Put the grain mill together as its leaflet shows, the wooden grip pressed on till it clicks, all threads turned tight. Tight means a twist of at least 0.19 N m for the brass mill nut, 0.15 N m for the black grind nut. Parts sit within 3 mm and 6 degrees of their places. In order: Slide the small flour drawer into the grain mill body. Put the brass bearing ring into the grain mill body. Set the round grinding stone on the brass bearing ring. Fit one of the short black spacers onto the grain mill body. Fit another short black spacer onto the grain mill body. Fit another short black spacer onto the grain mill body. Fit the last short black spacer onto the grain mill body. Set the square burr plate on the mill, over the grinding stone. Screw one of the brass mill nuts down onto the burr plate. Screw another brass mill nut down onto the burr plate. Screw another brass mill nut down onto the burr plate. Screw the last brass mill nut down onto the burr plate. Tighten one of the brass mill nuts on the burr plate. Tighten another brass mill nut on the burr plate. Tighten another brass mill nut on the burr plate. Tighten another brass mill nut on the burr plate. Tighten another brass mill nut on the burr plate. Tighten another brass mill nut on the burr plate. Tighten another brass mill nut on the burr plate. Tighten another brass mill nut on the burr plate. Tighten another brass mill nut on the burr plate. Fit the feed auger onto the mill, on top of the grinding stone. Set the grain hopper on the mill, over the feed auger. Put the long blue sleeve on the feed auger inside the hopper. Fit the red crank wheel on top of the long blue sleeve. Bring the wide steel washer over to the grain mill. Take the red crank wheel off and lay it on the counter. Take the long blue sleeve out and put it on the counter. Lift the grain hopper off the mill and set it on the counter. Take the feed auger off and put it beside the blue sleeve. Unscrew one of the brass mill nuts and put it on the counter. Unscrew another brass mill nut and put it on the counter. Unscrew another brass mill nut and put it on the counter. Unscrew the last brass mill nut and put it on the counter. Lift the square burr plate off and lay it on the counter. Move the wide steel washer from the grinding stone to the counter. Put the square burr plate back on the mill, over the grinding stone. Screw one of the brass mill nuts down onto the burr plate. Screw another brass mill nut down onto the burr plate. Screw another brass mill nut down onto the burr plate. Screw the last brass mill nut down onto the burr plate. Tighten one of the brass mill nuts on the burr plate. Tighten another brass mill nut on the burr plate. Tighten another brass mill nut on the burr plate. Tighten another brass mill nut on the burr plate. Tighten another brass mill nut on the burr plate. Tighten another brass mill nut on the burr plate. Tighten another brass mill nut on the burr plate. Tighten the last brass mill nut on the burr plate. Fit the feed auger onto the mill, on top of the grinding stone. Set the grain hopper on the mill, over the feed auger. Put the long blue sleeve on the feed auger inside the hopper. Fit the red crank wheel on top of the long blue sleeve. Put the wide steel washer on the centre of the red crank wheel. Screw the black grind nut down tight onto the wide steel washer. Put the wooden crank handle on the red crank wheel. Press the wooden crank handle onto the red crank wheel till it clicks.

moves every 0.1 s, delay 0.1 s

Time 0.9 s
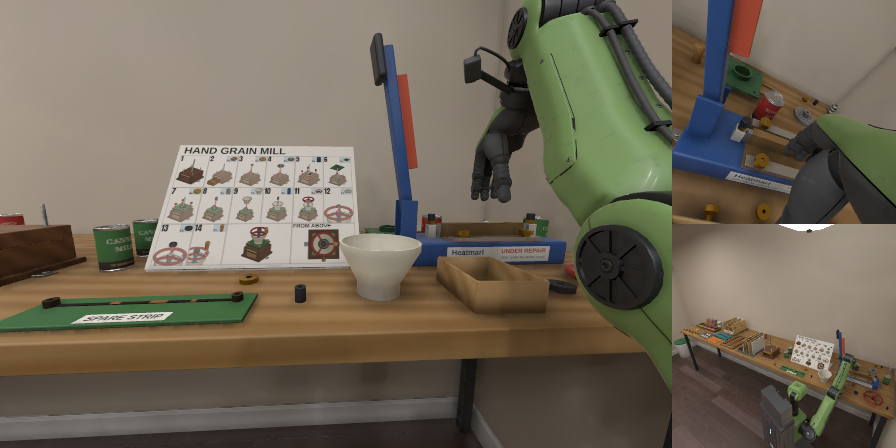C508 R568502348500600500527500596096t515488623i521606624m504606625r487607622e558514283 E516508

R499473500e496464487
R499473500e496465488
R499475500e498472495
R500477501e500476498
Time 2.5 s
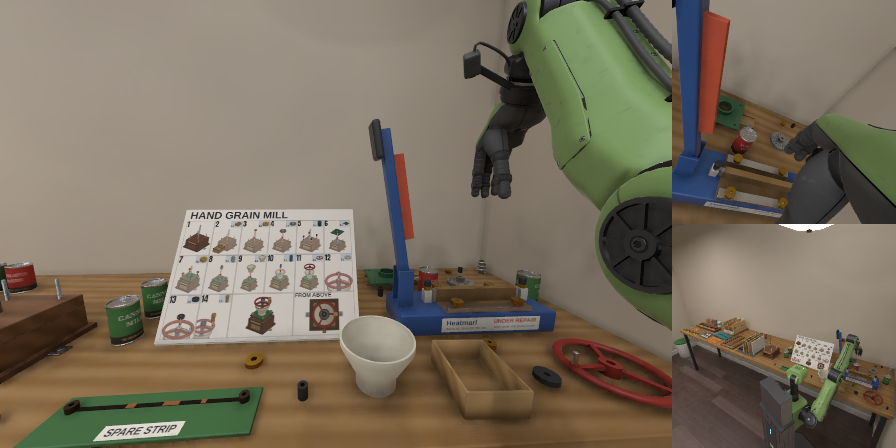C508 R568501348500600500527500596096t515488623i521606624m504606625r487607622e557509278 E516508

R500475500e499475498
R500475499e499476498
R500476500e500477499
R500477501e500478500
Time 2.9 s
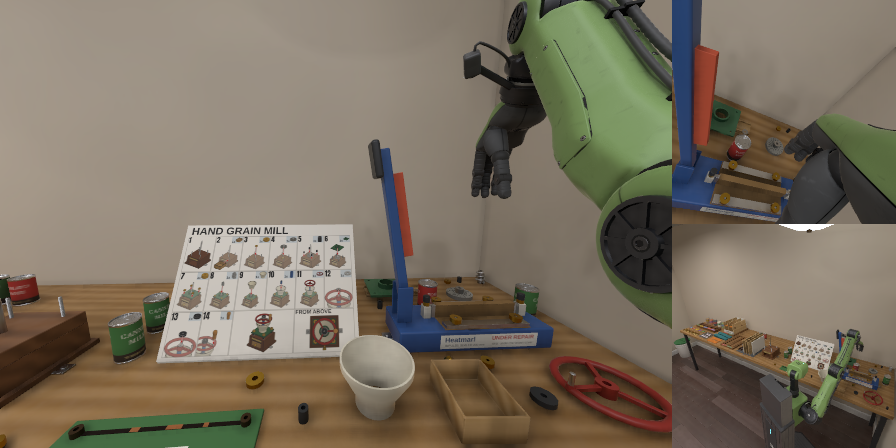C508 R568501348500600500527500596096t515488623i521606624m504606625r487607622e557509278 E516508

R500477501e500479501
R499476500e499476498
R499476500e500477500
R500476500e500477500
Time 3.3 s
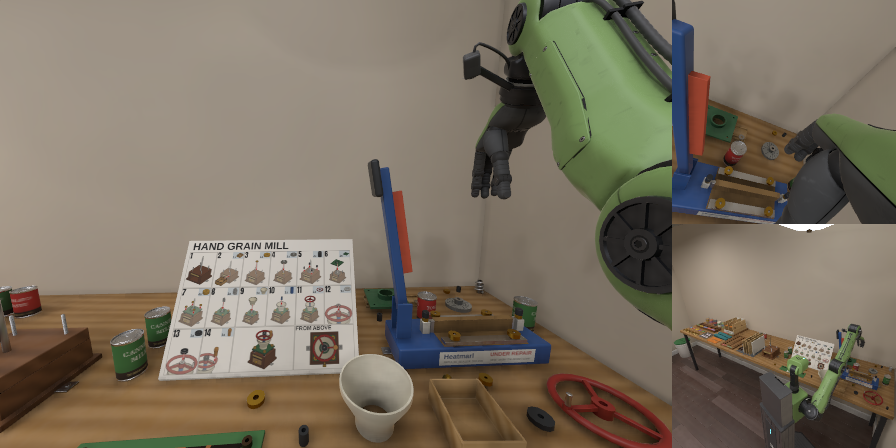C508 R568501348500600500527500596096t515488623i521606624m504606625r487607622e557509278 E516508

R500477501e500478501
R500477500e501479502
R500477500e500478501
R500476500e499476498
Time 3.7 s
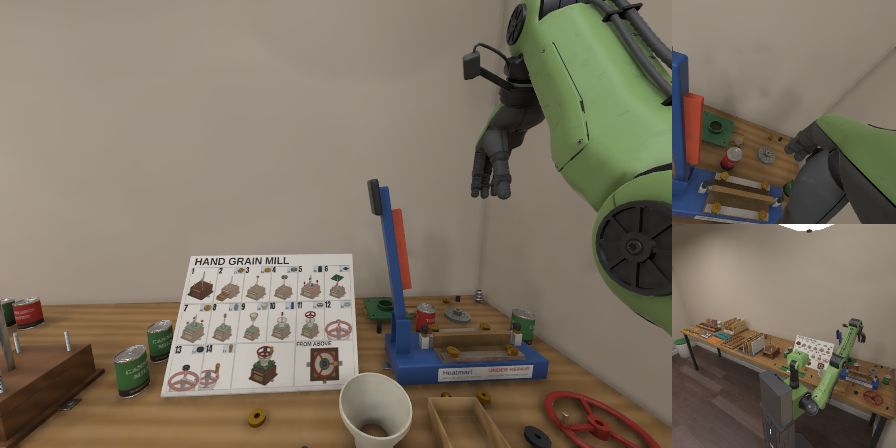C508 R568501348500600500527500596096t515488623i521606624m504606625r487607622e557510279 E516508

R500476500e500476499
R500477500e501480502
R500479500e502485507
R500482500e504492513
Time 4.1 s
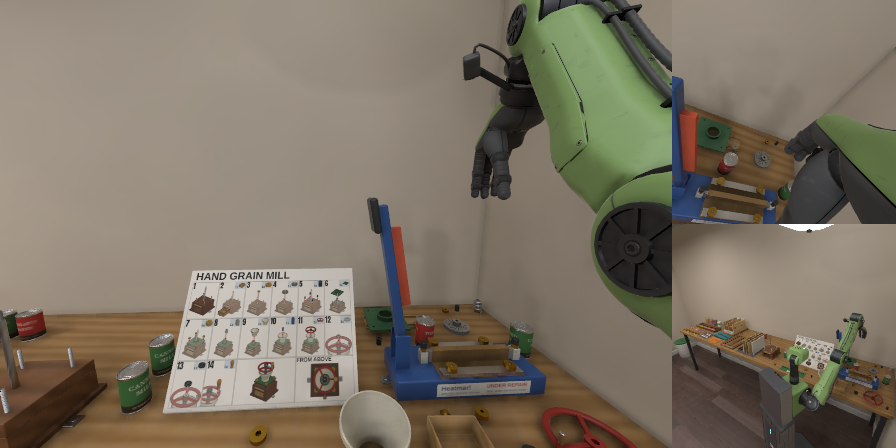C508 R568501349500600500527500596096t515488623i521606624m504606625r487607622e557510279 E516508

R500486500e503494511
R500490500e501493505
R500493500e500493500
hold
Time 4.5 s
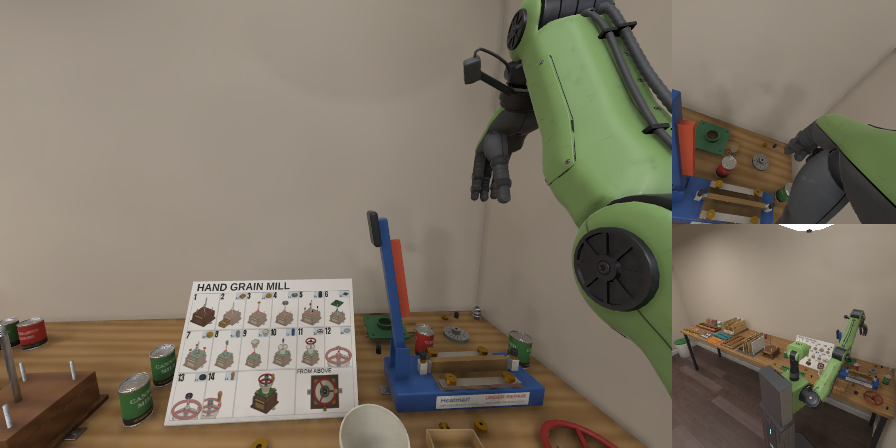C508 R568503349500600500527500596096t515488623i521606624m504606625r487607622e558513283 E516508

hold
hold
hold
R499497499e500497500
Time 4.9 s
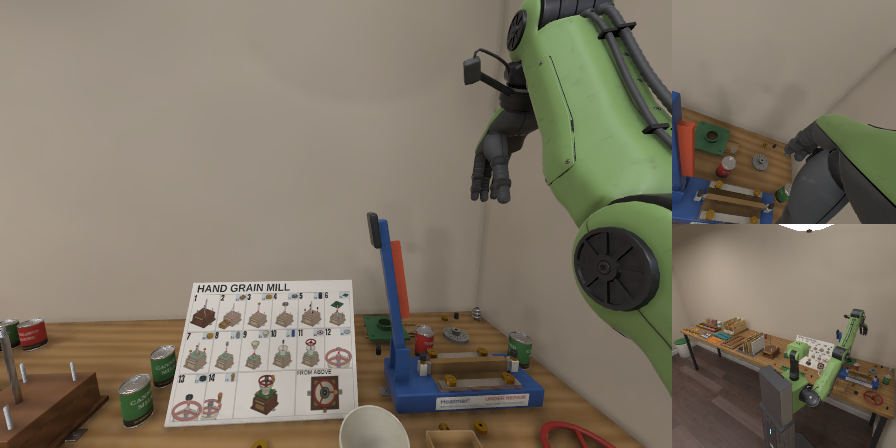C508 R568503349500600500527500596096t515488623i521606624m504606625r487607622e558513283 E516508

R499493499e500493500
R499489500e500489500
R500486500e500486500
R500483500e500483500
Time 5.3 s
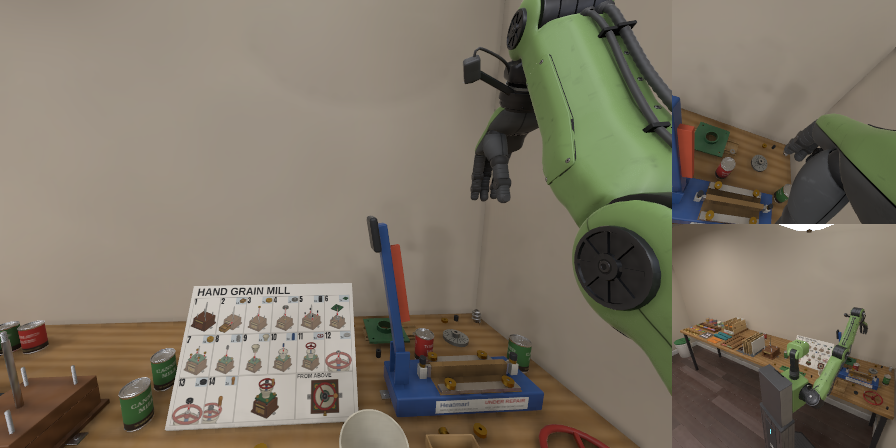C508 R568502348500600500527500596096t515488623i521606624m504606625r487607622e558513283 E516508

R500480500e500480500
R500477500e499475497
R500474500e497466489
R500472500e495462484
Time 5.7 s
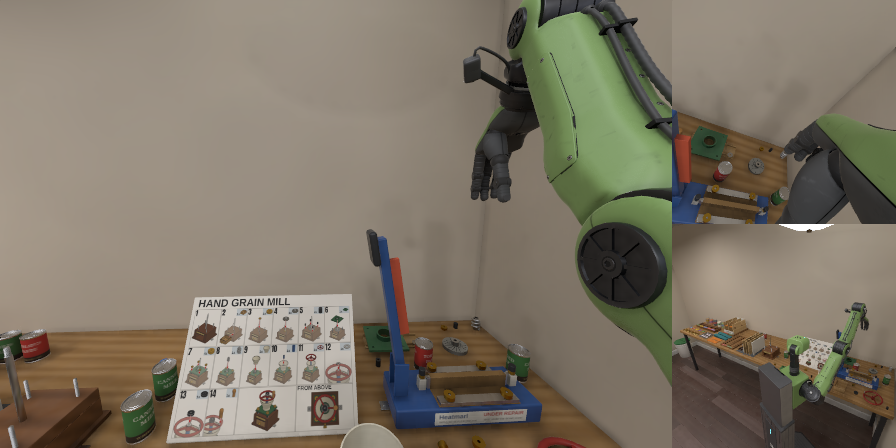C508 R568502348500600500527500596096t515488623i521606624m504606625r487607622e558513282 E516508

R499473499e497468491
R500475500e499475498
R500477502e500477499
R500478502e500478501
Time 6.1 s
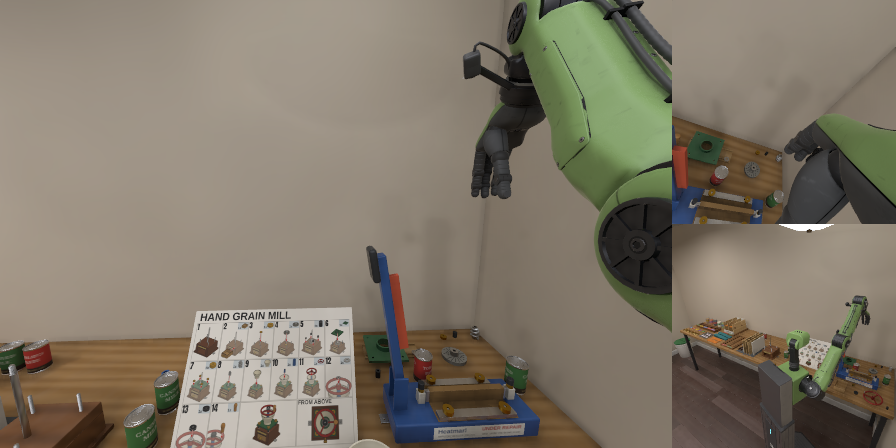C508 R568501348500600500527500596096t515488623i521606624m504606625r487607622e557509279 E516508

R500477500e501480502
R500475499e499475498
R500475500e499474496
R500475500e499475498
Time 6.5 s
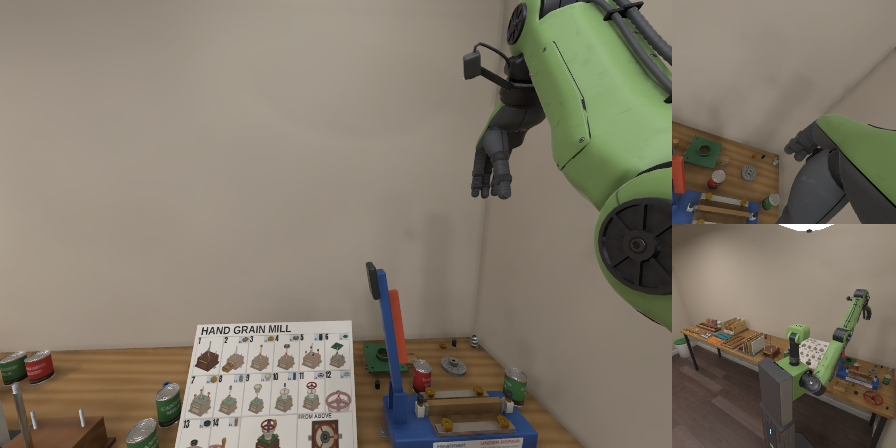C508 R568501348500600500527500596096t515488623i521606624m504606625r487607622e557509278 E516508

R500476501e500477499
R500478501e501480503
R500477500e500479502
R500476500e500477499
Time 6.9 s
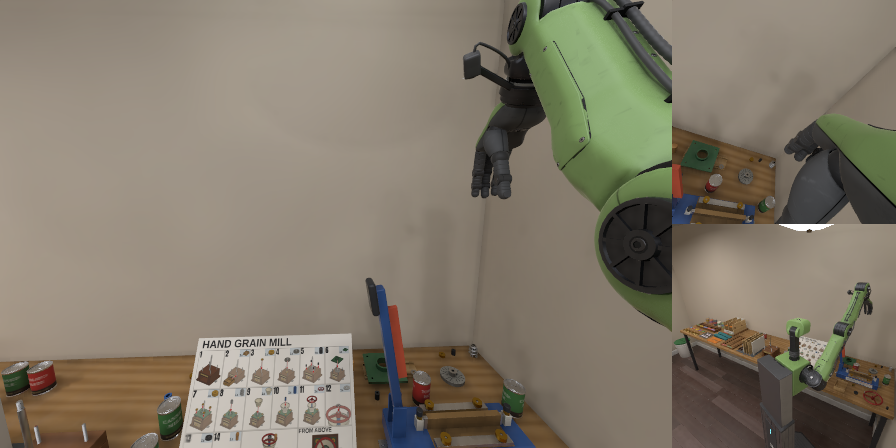C508 R568501348500600500527500596096t515488623i521606624m504606625r487607622e557508279 E516508

R499475500e499474497
R499475500e499475498
R499477500e501480503
R500478501e501480503
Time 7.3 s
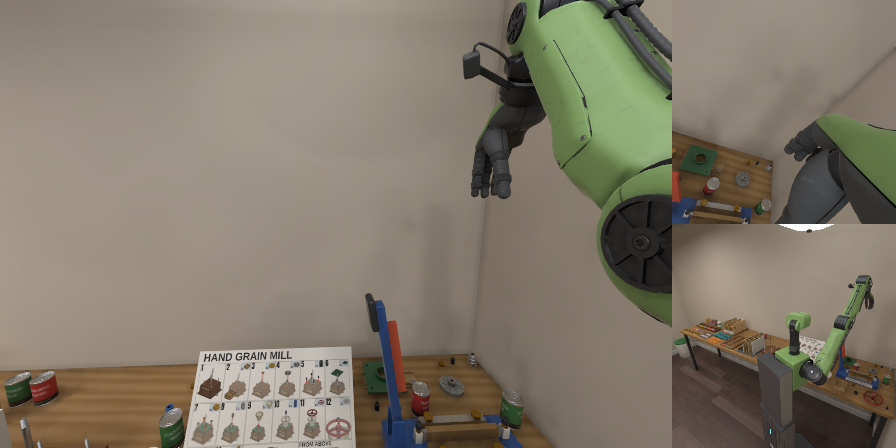C508 R568501348500600500527500596096t515488623i521606624m504606625r487607622e557509278 E516508

R501478501e500478501
R500476500e500476498
R500476499e500477500
R499475499e499475497
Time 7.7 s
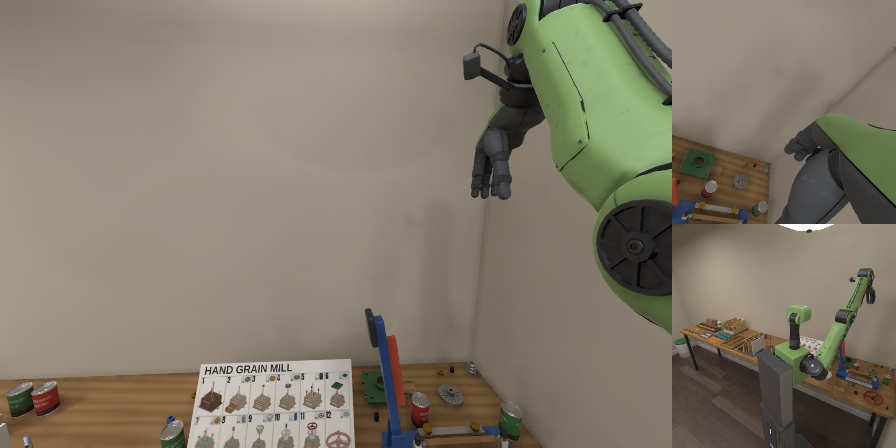C508 R568501348500600500527500596096t515488623i521606624m504606625r487607622e557510279 E516508

R500476500e500477499
R500476500e500476499
R500477501e500477499
R500476500e500478500
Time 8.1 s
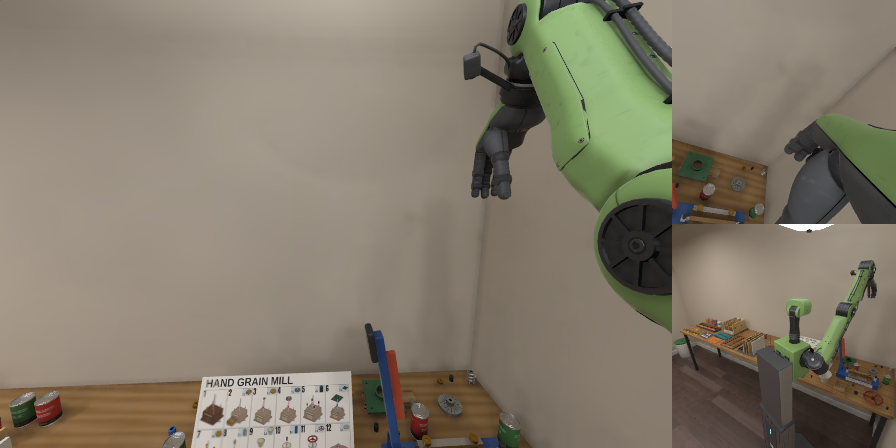C508 R568501348500600500527500596096t515488623i521606624m504606625r487607622e557508278 E516508

R499476500e500478500
R500477500e500478501
R500477500e500478500
R500477500e500478500
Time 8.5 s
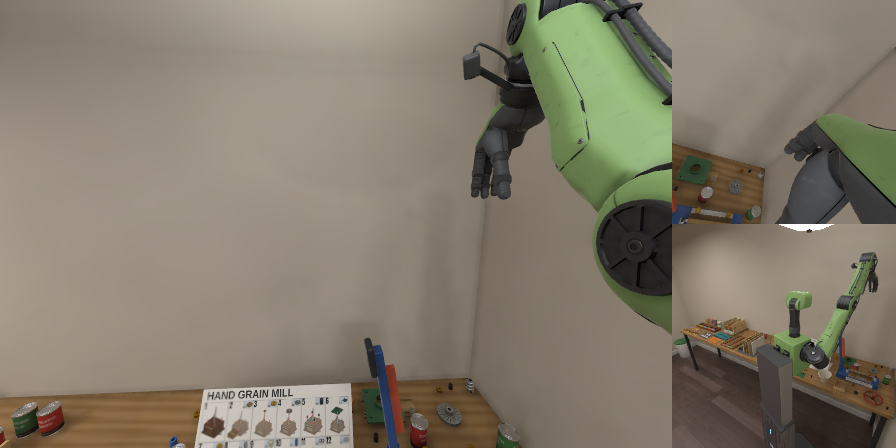C508 R568501348500600500527500596096t515488623i521606624m504606625r487607622e557510279 E516508

R500478500e501482504
R500481500e503489511
R500485501e504495513
R500489501e502494508
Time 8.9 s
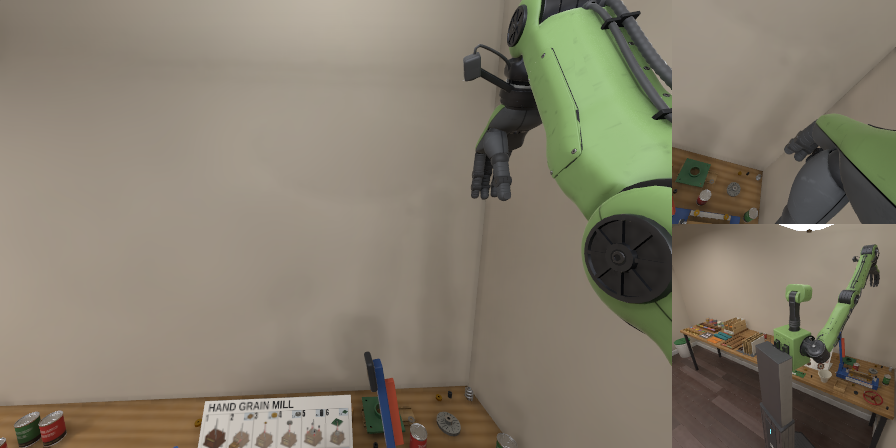C508 R568502349500600500527500596096t515488623i521606624m504606625r487607622e558512283 E516508

R500493500e500493502
R499495499e500495499
Re500497499
hold
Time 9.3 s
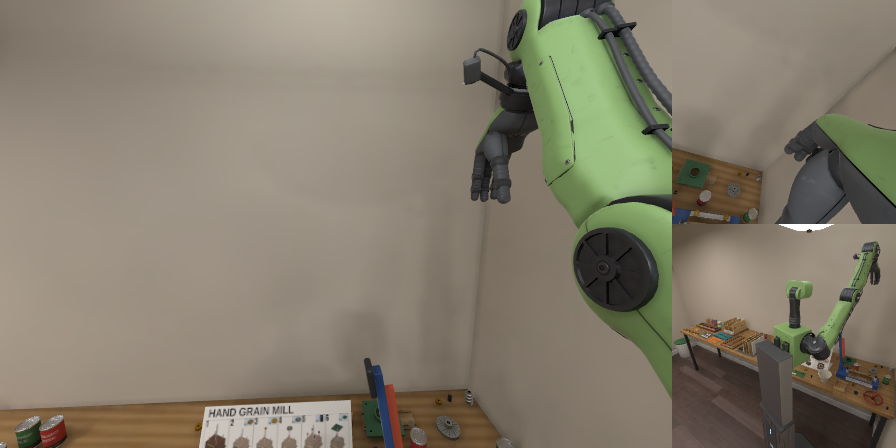C508 R568503349500600500527500596096t515488623i521606624m504606625r487607622e558513283 E516508

R500500500
hold
hold
E497508
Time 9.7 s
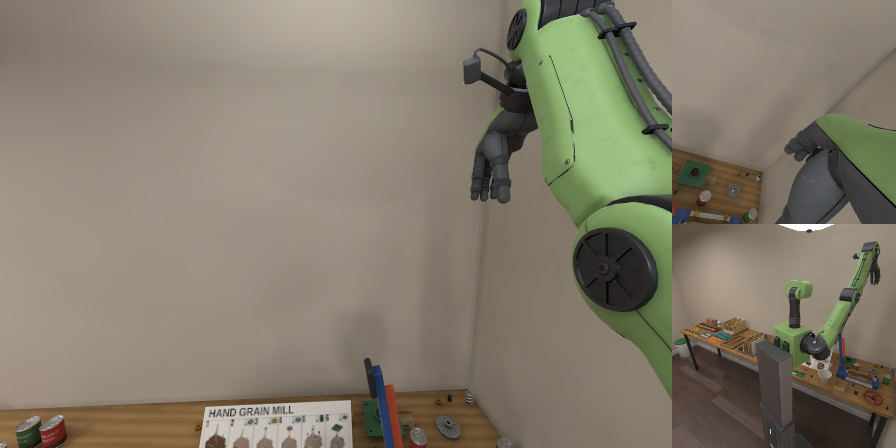C508 R568503348500600500527500596096t515488623i521606624m504606625r487607622e558513283 E516508

E490530
E479563
E468597
E460622
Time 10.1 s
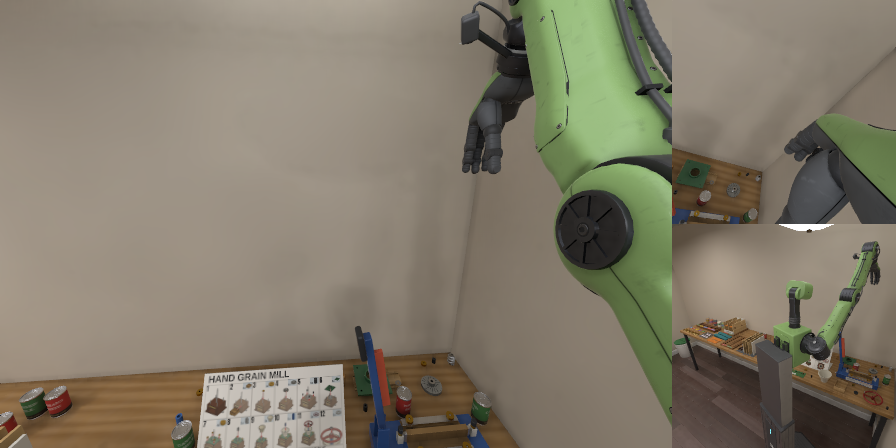C517 R562499351500600500522500598096t515488623i521606624m504606625r487607622e555510285 E514517

E456633
E458627
E465605
E477570
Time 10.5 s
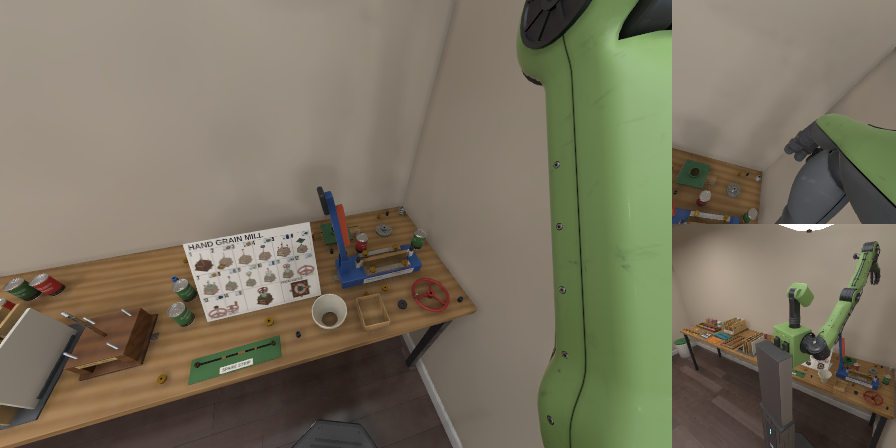C548 R539487362500600500505500600096t515488623i521606624m504606625r487607622e544497296 E503547

hold
hold
hold
hold
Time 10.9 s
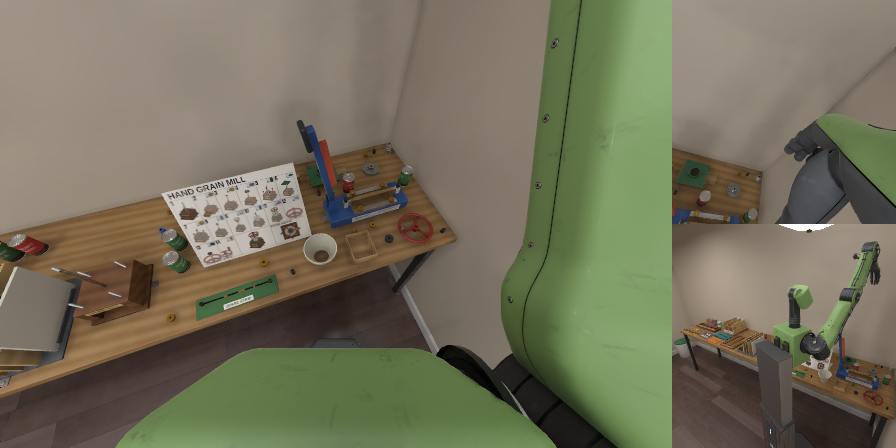C558 R532484367500600500499500600096t515488623i521606624m504606625r487607622e540494301 E500558

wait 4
Ri501500500r500487501
Ri502500500m501500500r500460494
Ri502500500m502500500r502439468
Rm502500500r503450451
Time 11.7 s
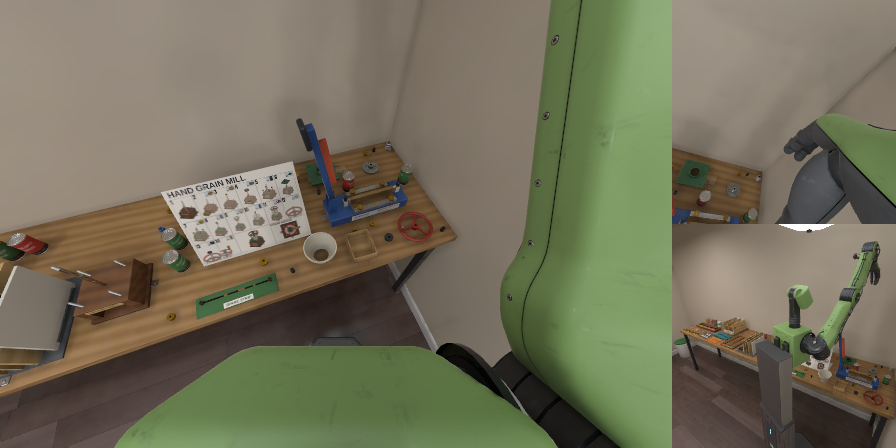C558 R532484367500600500499500600096t515488623i523605624m505606625r487564613e540494301 E500558

Rr503476453
hold
Rr500500491
Rr500500498
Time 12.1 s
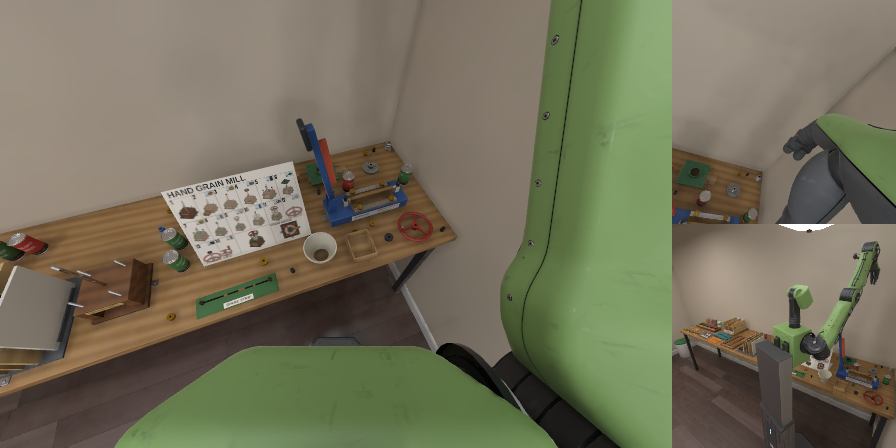C558 R532484367500600500499500600096t515488623i523606624m506606625r490540567e540494301 E500558

R504509508500502501500
R509522519499504503500r500500499
R514535528499506505500
R518541531499507505500
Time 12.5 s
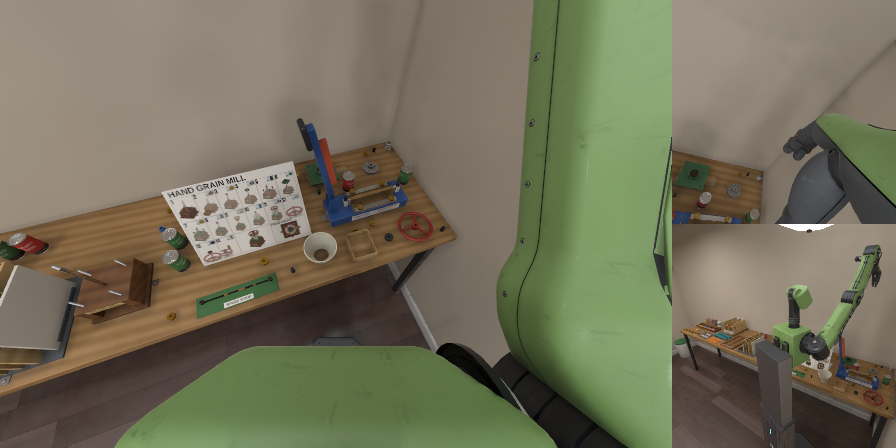C558 R535491373496600499504501600096t515488623i523606624m506606625r490540566e542502308 E500558

R519544530499507505500
R518545526499508505500
R518546521499508504500
R518547519499508504500
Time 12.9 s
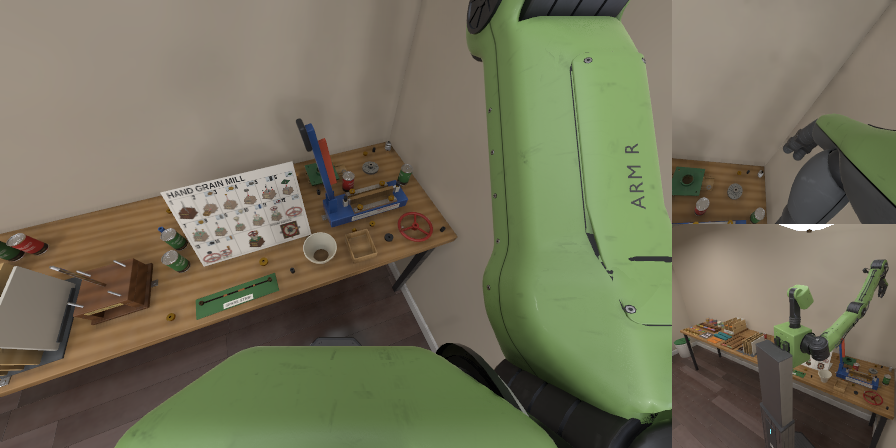C558 R542510384489599499515503599096t515488623i523606624m506606625r490540566e546519317 E500558

R519548517498508503500
R519550515498508503500
R519551511499508502500
R519551508499508502500
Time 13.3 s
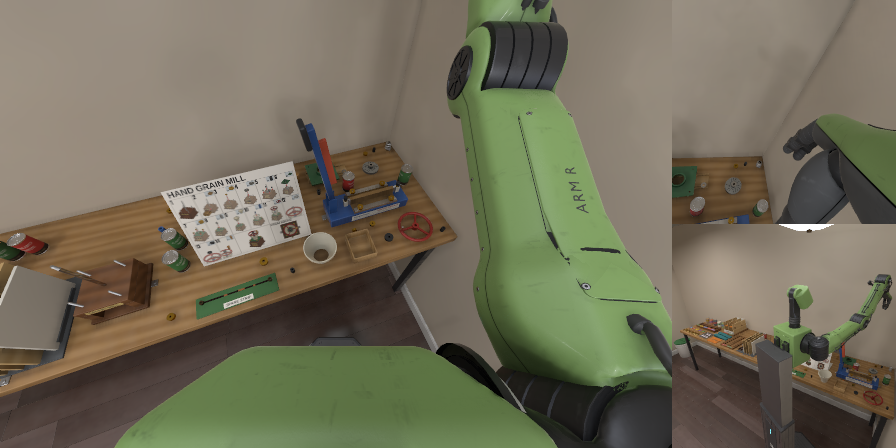C558 R548529390484599498525506597096t515488623i523606624m506606625r490540566e550533321 E500558

R519551504499508502500
R519551501499508501500
R518552498499508501500
R518552496499508500500
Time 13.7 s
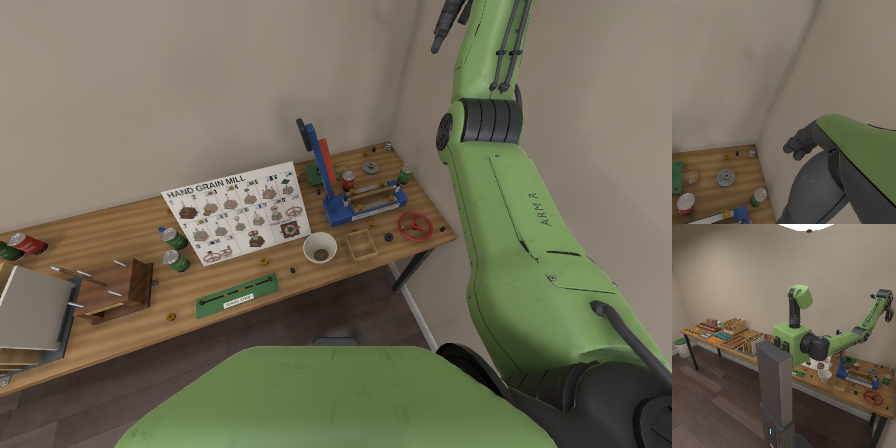C558 R556550392482598499536507593096t515488623i523606624m506606625r490540566e554554322 E500558

R517551493499508500500
R517551489499507500500
R516550485499507499500
R515549482499507499500
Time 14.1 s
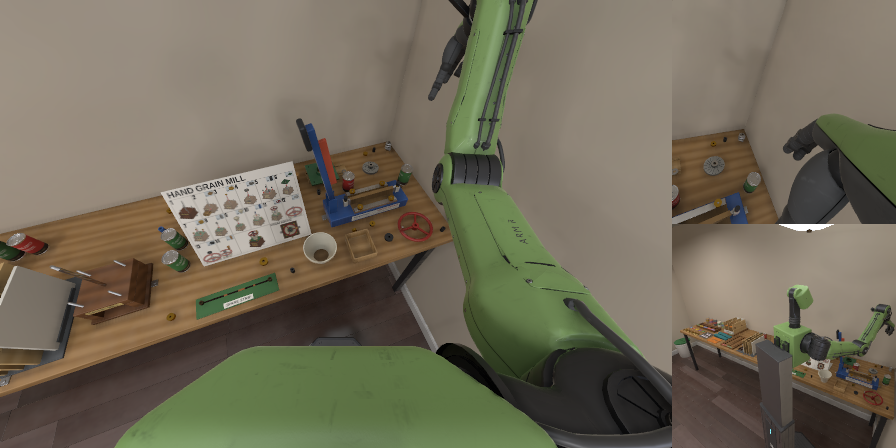C558 R563572388482598500546508588096t515488623i523606624m506606625r490540566e559574318 E500558

R515549479499507498500
R514548477499506498500
R513546474499506498500
R511544471499505497500
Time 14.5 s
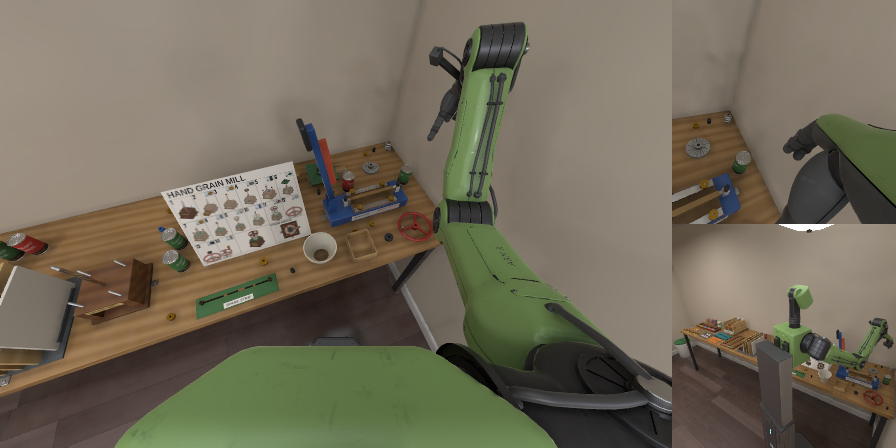C558 R570592380485599501555508583096t515488623i523606624m506606625r490540566e564593309 E500558

R510542467500505497500
R509541464500505497500
R507538461499504497500
R506536459499503497500
